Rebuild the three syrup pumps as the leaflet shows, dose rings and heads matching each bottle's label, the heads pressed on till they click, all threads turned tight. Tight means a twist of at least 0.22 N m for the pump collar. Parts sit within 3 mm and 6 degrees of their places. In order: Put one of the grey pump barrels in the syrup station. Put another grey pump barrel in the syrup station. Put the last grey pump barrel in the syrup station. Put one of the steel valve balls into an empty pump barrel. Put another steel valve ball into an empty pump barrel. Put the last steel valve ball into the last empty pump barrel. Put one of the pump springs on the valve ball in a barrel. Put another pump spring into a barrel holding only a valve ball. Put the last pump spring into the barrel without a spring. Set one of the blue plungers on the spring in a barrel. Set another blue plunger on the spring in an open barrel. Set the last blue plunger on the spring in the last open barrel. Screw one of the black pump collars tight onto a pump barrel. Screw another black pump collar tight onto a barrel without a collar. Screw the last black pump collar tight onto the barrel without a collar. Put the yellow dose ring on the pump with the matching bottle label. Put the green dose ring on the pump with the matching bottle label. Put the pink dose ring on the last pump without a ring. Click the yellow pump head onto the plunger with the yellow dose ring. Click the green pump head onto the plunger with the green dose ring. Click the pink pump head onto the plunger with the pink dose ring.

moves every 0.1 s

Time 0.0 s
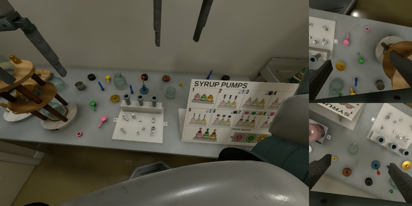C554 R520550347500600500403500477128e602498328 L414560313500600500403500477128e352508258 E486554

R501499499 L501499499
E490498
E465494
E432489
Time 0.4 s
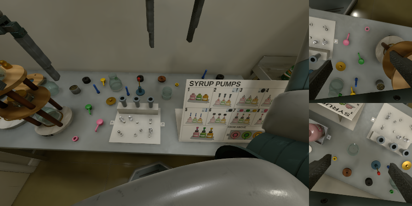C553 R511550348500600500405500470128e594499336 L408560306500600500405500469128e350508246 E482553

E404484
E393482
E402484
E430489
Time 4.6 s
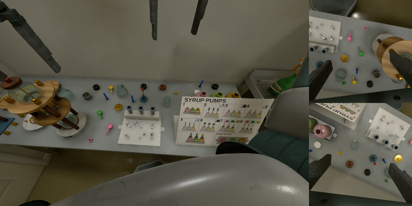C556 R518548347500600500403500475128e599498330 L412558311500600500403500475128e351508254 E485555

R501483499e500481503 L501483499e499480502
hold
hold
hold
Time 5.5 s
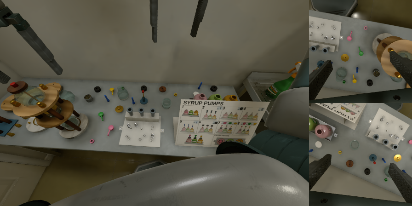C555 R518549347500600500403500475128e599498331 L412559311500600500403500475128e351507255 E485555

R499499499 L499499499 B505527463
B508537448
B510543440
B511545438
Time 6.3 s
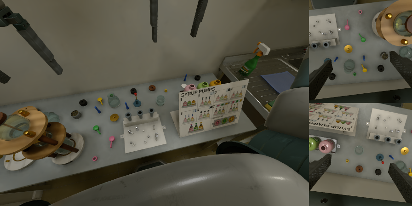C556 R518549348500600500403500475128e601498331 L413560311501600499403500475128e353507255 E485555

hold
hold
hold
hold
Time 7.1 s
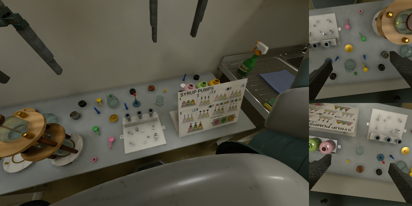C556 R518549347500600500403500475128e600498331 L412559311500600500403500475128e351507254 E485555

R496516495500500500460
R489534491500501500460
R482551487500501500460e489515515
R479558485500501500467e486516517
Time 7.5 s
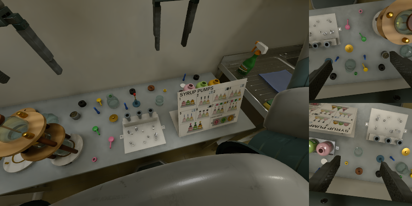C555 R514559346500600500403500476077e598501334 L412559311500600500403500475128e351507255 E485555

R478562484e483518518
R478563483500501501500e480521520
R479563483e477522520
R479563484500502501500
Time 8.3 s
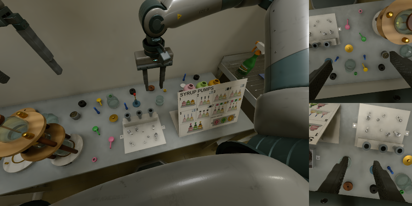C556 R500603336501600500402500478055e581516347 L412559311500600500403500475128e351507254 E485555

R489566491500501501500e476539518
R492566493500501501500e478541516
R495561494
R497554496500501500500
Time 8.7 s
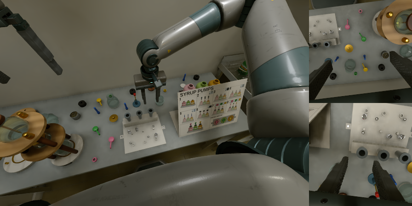C556 R496625333500600499402500479055e573529353 L412559311500600500403500475128e351507254 E485555

R499543498
R500533498
R501520499
hold
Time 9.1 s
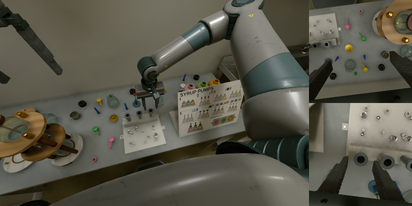C556 R496638333501600499402500480055e571538355 L412559311500600500403500475128e351507254 E485555

hold
hold
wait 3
R502498499
hold
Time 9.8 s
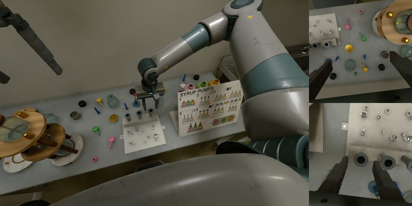C556 R496639333500600500402500480055e571539355 L412559311500600500403500475128e351507254 E485555

hold
hold
R500507499
R499515499
R499520499
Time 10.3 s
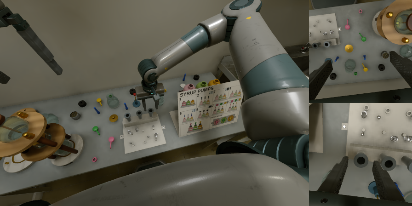C556 R496640333500600500402500480055e570540355 L412559311500600500403500475128e351507254 E485555

R500518500501500501500e497510502
R501515499e497509501
R501511499
R501507499
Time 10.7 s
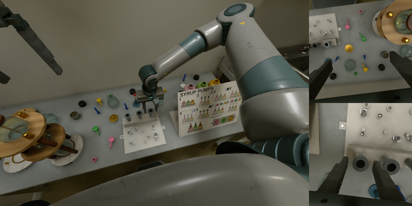C556 R495647333500600500402500480055e569544356 L412559311500600500403500475128e351507254 E485555

hold
hold
hold
R501500499500500500476
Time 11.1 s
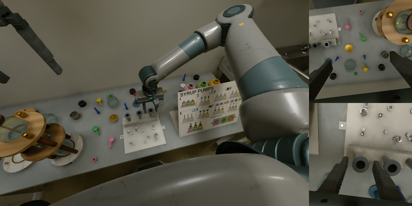C556 R495647333500600500402500480055e569544356 L412559311500600500403500475128e351507254 E485555

hold
hold
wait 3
R501485499
R501469499
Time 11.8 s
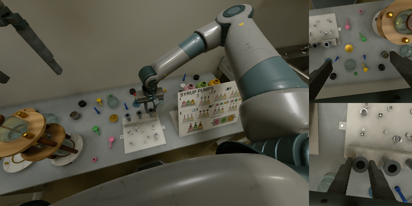C556 R495647333500600500402500480036e569544356 L412559311500600500403500475128e351507254 E485555

R501450500
R504442500e513461492
R518446507e528464489
R534457516e546474486
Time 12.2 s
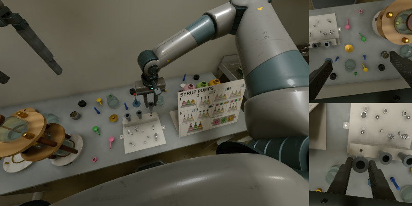C556 R497629334500600501402500480036e574532353 L412559311500600500403500475128e351507254 E485555

R549470523e560484482
R557480527
R561486528
R561489529
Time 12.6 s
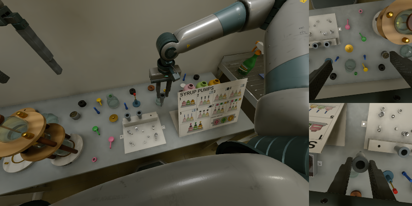C556 R514621342499600500402499480036e596528346 L412559311500600500403500475128e351507254 E485555

R561490529e558505473
R560490529e555504471
R560490529e550505470
R560490529e547508469
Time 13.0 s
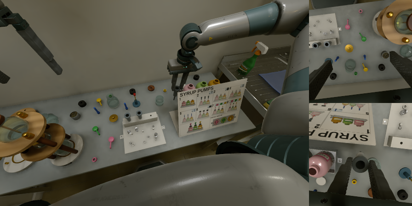C556 R535618353499600500402499480036e616530336 L412559311500600500403500475128e351507254 E485555

R561490529e543509469
R560490529e537509471
R560490529e535509471
R560490529e529510474
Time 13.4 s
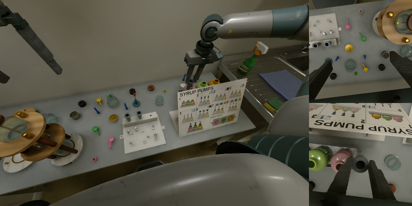C556 R552615362499600500402499480036e631533325 L412559311500600500403500475128e351507254 E485555

R560490529e525509476
R560490529e521509479
R560490529e518508481
R560490529e514508485
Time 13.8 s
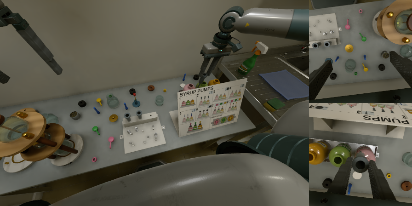C556 R573612372499600500402499480036e639536316 L412559311500600500403500475128e351507254 E485555

R560490529e511505487
R559490529
R559491529
R558493528
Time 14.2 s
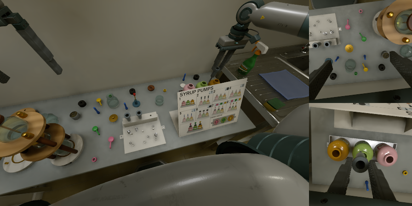C556 R596608383499600500402499480036e643538311 L412559311500600500403500475128e351507254 E485555

R553499525
R544505521
R529512514
R515516508e497502505
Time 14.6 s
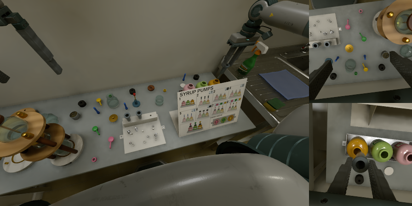C556 R611609390499600500402499480036e643540311 L412559311500600500403500475128e350507254 E485555

R505514502
hold
R499501499
hold
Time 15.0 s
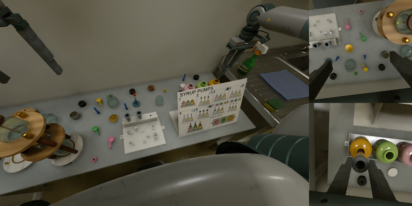C556 R614614392500600500402500480036e643541311 L412559311500600500403500475128e351507254 E485555

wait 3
R498498499
R497498498
hold
hold
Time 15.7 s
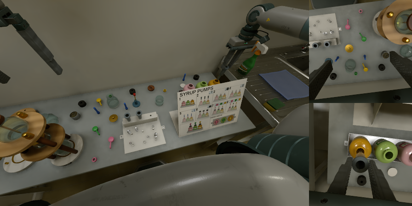C556 R613614392500600500402500480036e643541311 L412559311500600500403500475128e351507254 E485555

hold
R499514500
R499529502
R499537502
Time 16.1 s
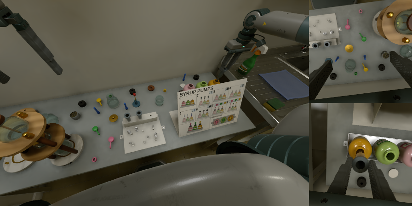C555 R613620392500600500402500480036e643542312 L412559311500600500403500475128e351507255 E485555

R499534500
R499527499
R499522498
R499521498
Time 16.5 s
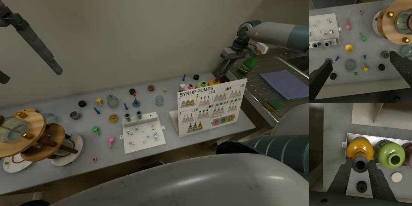C556 R613630392500600500402500480036e642545313 L412559311500600500403500475128e351507254 E485555

R500524498
R500526499e495505507
R500526499 L499500499
R499521499
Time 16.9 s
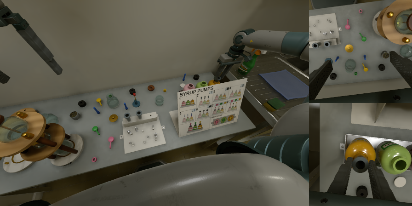C556 R613637392500600500402500480036e641547315 L412559311500600500403500475128e351507254 E485555

R499516498
R499509498
hold
R499500499
hold
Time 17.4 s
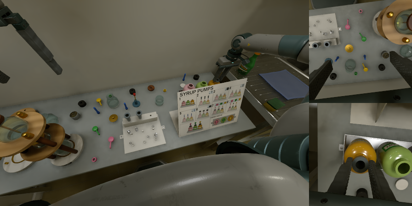C556 R613642392500600500402500480036e641548316 L412559311500600500403500475128e351507254 E485555

hold
R499500499500500500516
hold
R500499499
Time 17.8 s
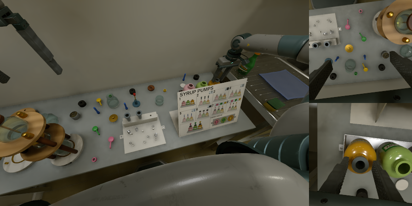C556 R613642392500600500402500480052e641548316 L412559311500600500403500475128e351507254 E485555

R500498499
R496490497500500500503
R490478494
R476471488
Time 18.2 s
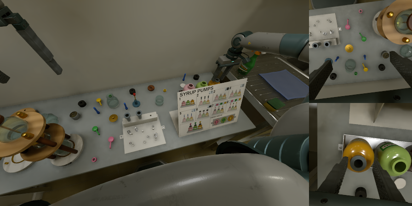C556 R611638391500600500402500480055e641548315 L412559311500600500403500475128e350507254 E485555

R460474481
R448483474e496490504
R441490471
R439495470
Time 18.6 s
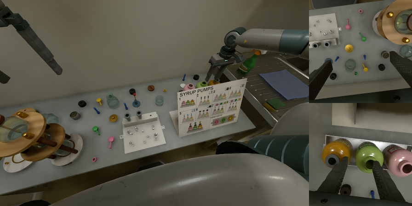C556 R594633384500600500402500480055e641545315 L412559311500600500403500475128e351507254 E485555

R439497469
R439498469e484494518
R439498469e480491521
R438497470
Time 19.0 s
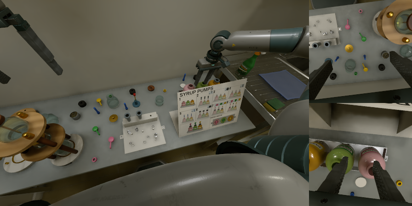C556 R573633374501600500402501480055e637543320 L412559311500600500403500475128e351507254 E485555

R438497470
R439498470
R439498470e466491529
R439498470e462489530
